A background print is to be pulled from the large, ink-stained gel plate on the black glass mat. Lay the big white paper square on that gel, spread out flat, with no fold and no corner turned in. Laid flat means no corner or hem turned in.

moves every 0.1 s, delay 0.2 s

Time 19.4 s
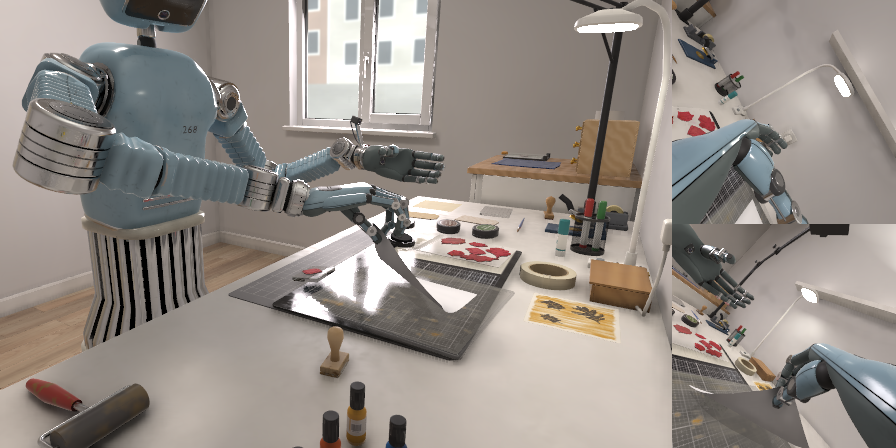C515 R520561450545589506588455512008t519581626i524593623m506618627r489618622l473621606e418515389 L543529510492486401402485510108t516477626i525345627m507345627r489344622l472344603e445557589

R484536498e484526504
R489531499500501500500e488522504
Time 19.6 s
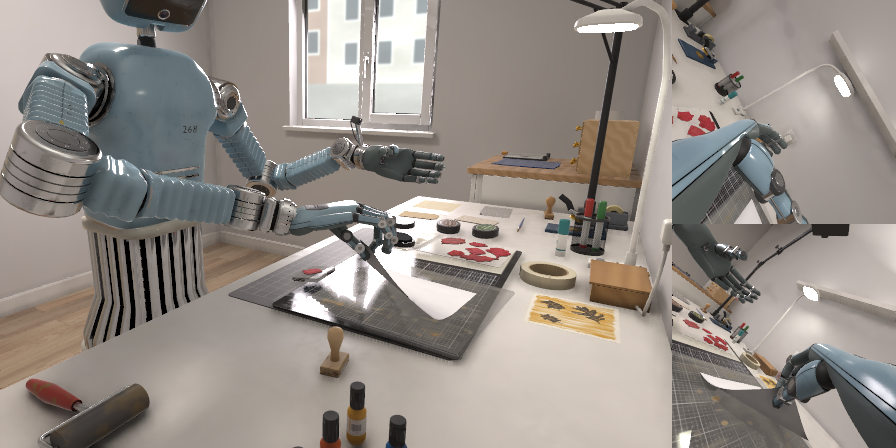C515 R515569449545589506588454512008t519581626i524593623m506618627r489618622l473621606e413521388 L543529510492486401402485510108t516477626i525345627m507345627r489344622l472344603e445557589

R493523498e492517504
R496513499e495509503
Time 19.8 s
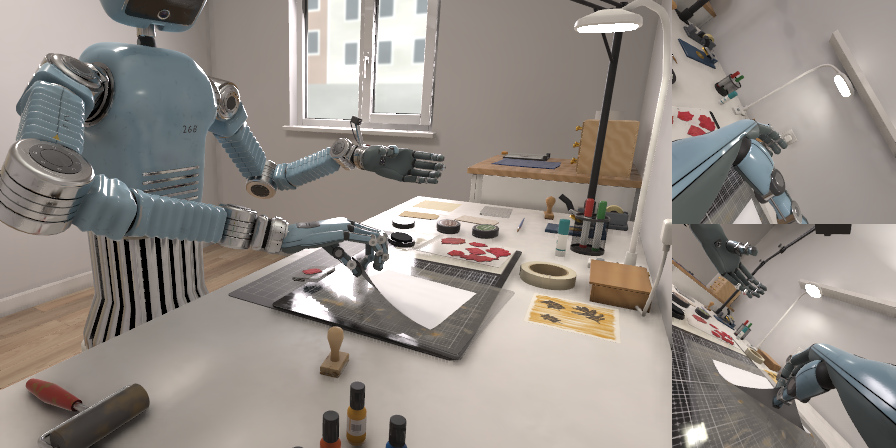C515 R512577449545589506588454512008t519581626i524593623m506618627r489618622l473621606e409527389 L543529510492486401402485510108t516477626i525345627m507345627r489344622l472344603e445557589

Re498502501
R499500500
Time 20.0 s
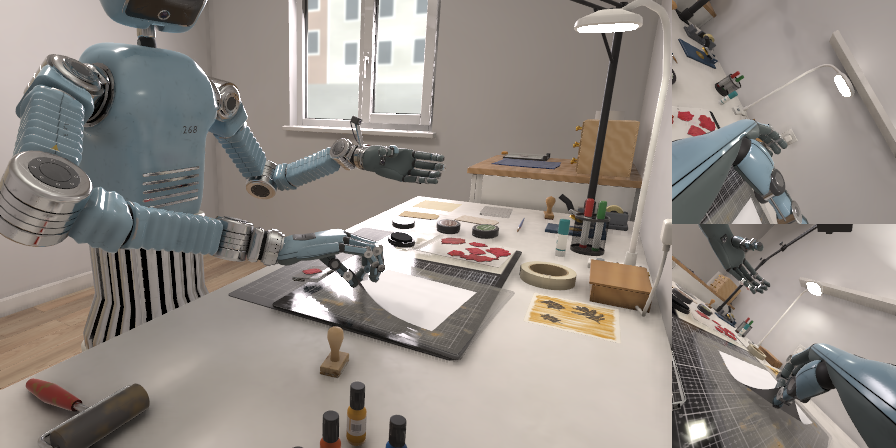C515 R511581449546589506588454512008t519581626i524593623m506618627r489618622l473621606e407531390 L543529510492486401402485510108t516477626i525345627m507345627r489344622l472344603e445557589

hold
hold
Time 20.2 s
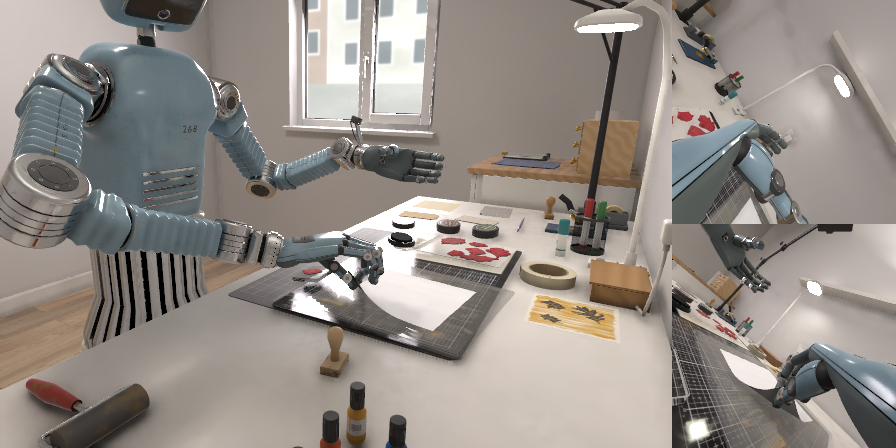C515 R511581449546589506588454512008t519581626i524593623m506618627r489618622l473621606e407532391 L543529510492486401402485510108t516477626i525345627m507345627r489344622l472344603e445557589

Rt498494502i500520505m500494500r500494500l500494500
Rt496471501i500533505m500505500r500506500l500506500
Rt497464500i499538503m500510500r500510500l500508500
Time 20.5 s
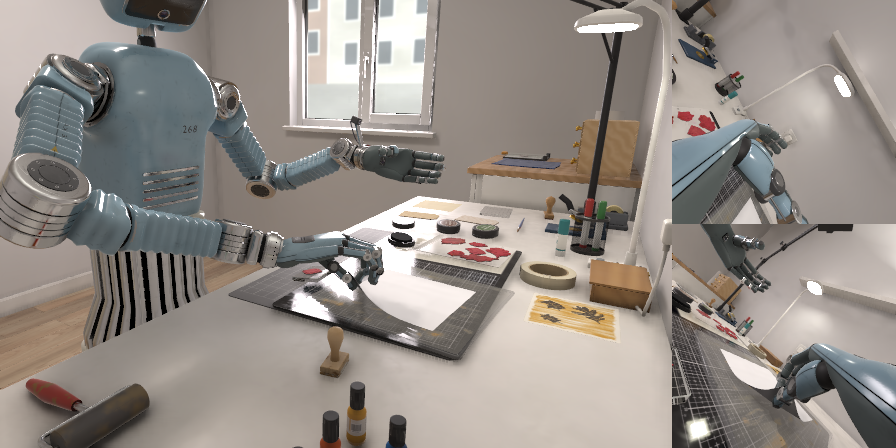C515 R511581449546589506588454512008t519581626i524593623m506618627r489618622l473621606e407532391 L543529510492486401402485510108t516477626i525345627m507345627r489344622l472344603e445557589

Rt499479500i500518499l500509499
Ri500503499l500505500
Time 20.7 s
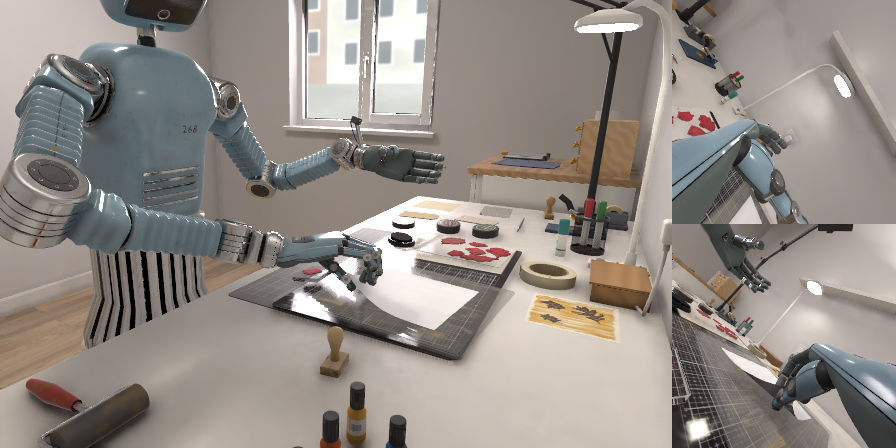C515 R511581449545589506588454512025t517572628i525611628m506616627r489616623l473619606e407532391 L543529510492486401402485510108t516477626i525345627m507345627r489344622l472344603e445557589

Rt500501500i501496500l500503500
Rt500501500r500501500
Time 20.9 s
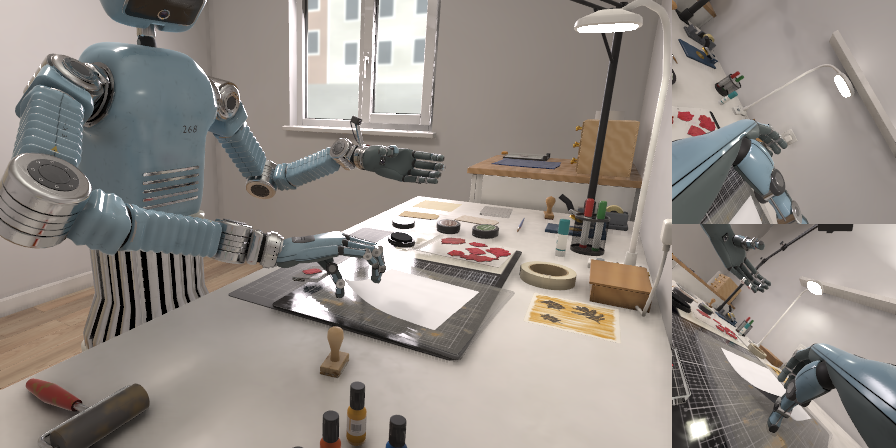C515 R511581449545589506588454512060t516551628i524630628m506625627r489625623l473627606e407532391 L543529510492486401402485510108t516477626i525345627m507345627r489344622l472344603e445557589

hold
hold
hold
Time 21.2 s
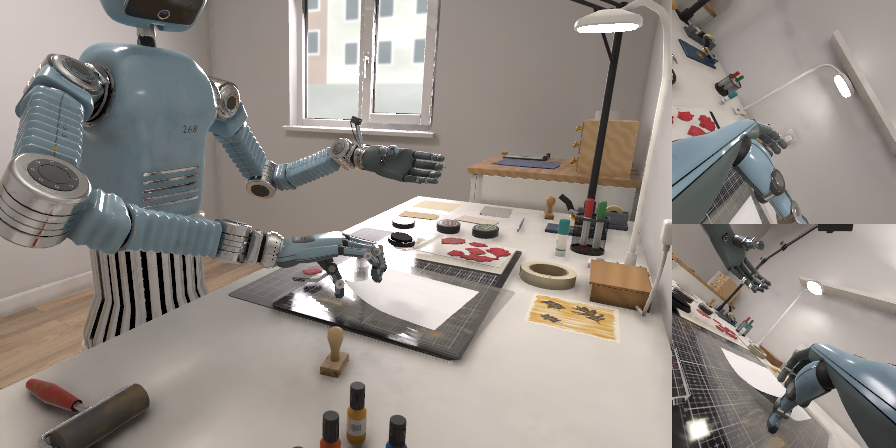C515 R511581449545589506588454512058t516552628i525627628m506626627r489627622l472630606e407532391 L543529510492486401402485510108t516477626i525345627m507345627r489344622l472344603e445557589

R498499500
R491497499
R483494498
R475488497
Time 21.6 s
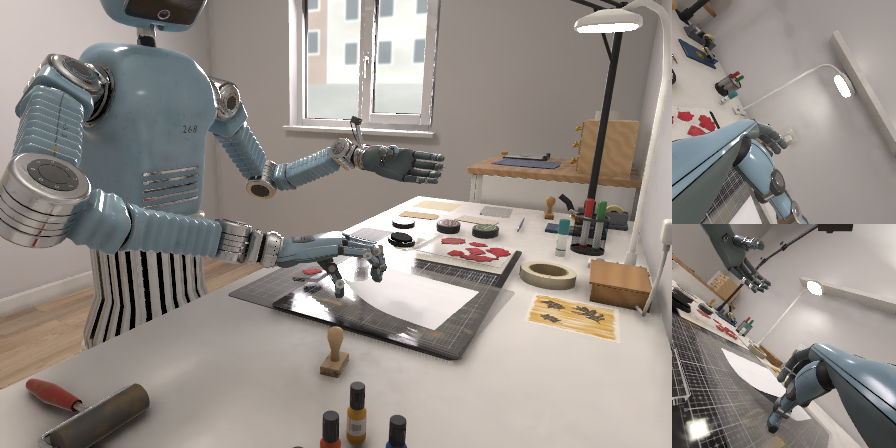C515 R510581449545589506588454512058t516552628i525627628m506626627r489627622l472630606e407532390 L543529510492486401402485510108t516477626i525345627m507345627r489344622l472344603e445557589

R473482496e481485487
R478473497e486478486
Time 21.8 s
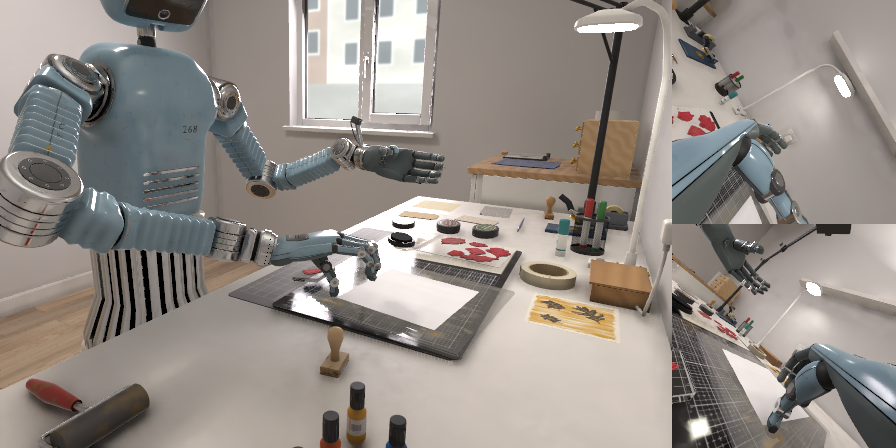C515 R507580448545589506588454512058t516552628i525626628m506626627r489627622l472630606e404531389 L543529510492486401402485510108t516477626i525345627m507345627r489344622l472344603e445557589

R484465498e491473487
R488462498e494471489
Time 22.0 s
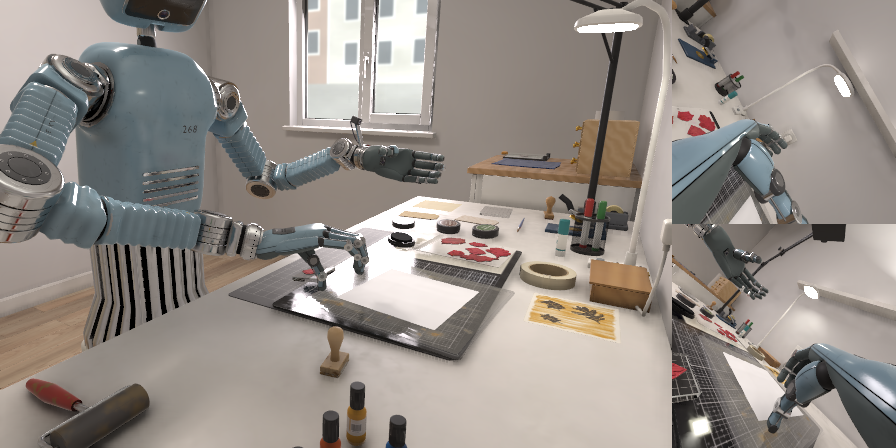C515 R501576447546589505588454511058t516552628i525626628m506626627r489627622l472630606e400528386 L543529510492486401402485510108t516477626i525345627m507345627r489344622l472344603e445557589

R490463499e495471490
R492467499e496474492
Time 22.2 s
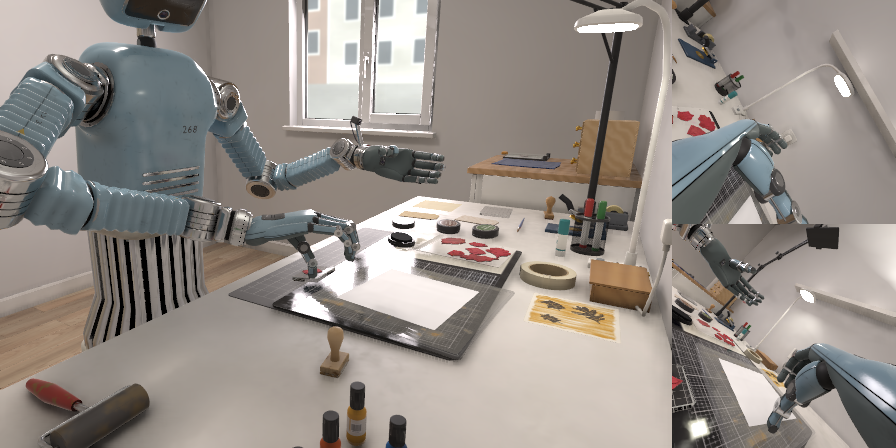C515 R497569447546589505588454511058t516552628i525626628m506626627r489627622l472630606e397522383 L543529510492486401402485510108t516477626i525345627m507345627r489344622l472344603e445557589

R494475499e496480494
R497487499
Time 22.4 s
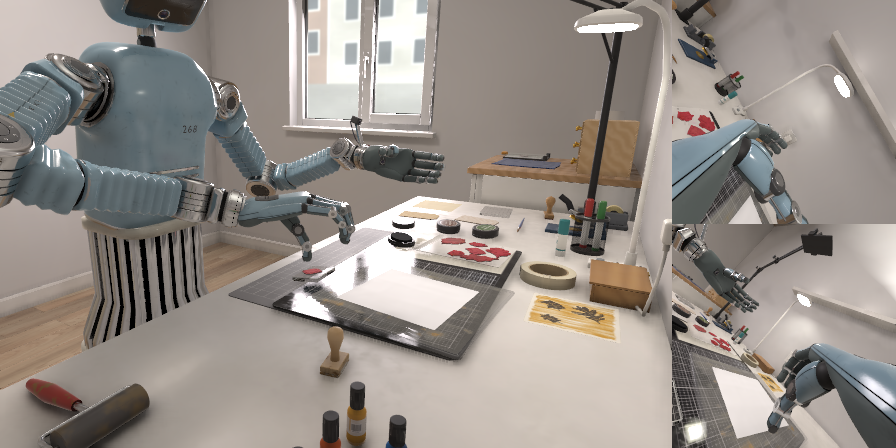C515 R495561446546589506588454511058t516552628i525626628m506626627r489627622l472630606e396516381 L543529510492486401402485510108t516477626i525345627m507345627r489344622l472344603e445557589

R499495500
hold
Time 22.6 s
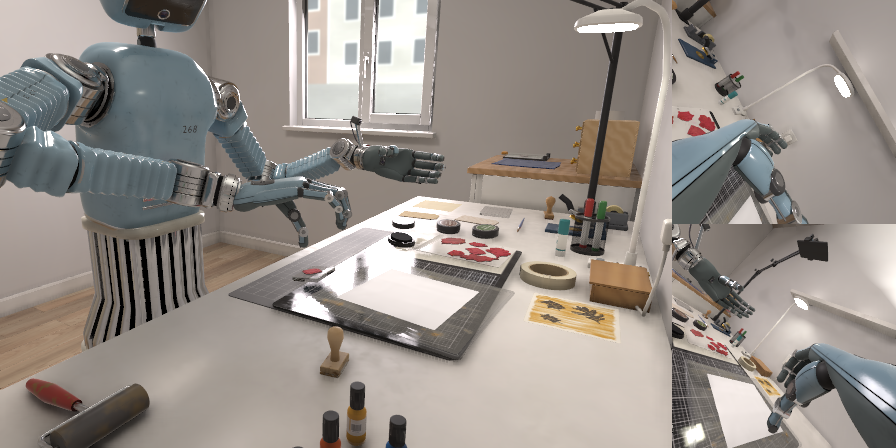C515 R493555446545589506588454511058t516552628i525626628m506626627r489627622l472630606e396512380 L543529510492486401402485510108t516477626i525345627m507345627r489344622l472344603e445557589

R500500500
hold
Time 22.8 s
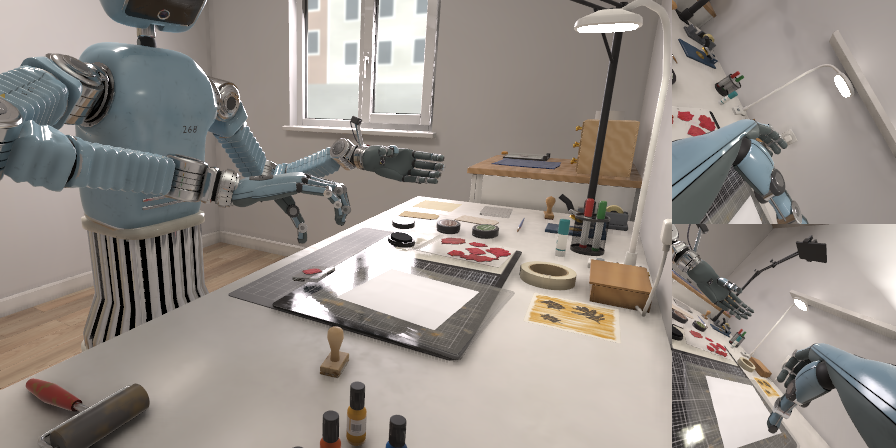C515 R493554446545589506588454511058t516552628i525626628m506626627r489627622l472630606e395511380 L543529510492486401402485510108t516477626i525345627m507345627r489344622l472344603e445557589

hold
hold
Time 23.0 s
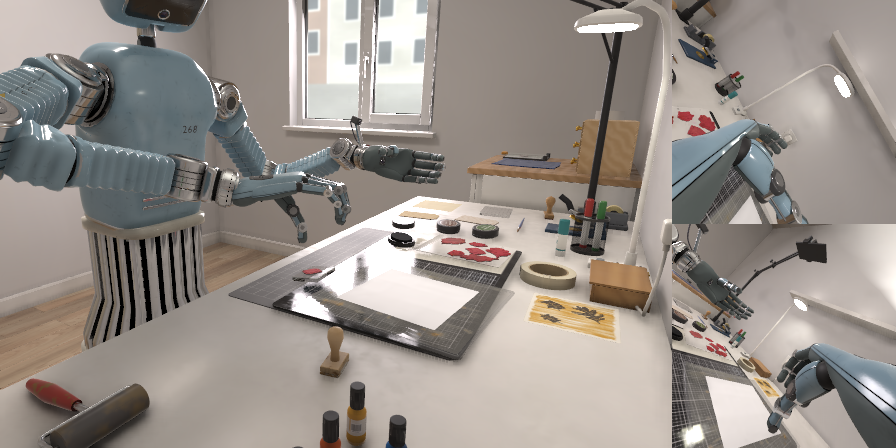C515 R493554446545589506588454512058t516552628i525626628m506626627r489627622l472630606e395511380 L543529510492486401402485510108t516477626i525345627m507345627r489344622l472344603e445557589

hold
hold
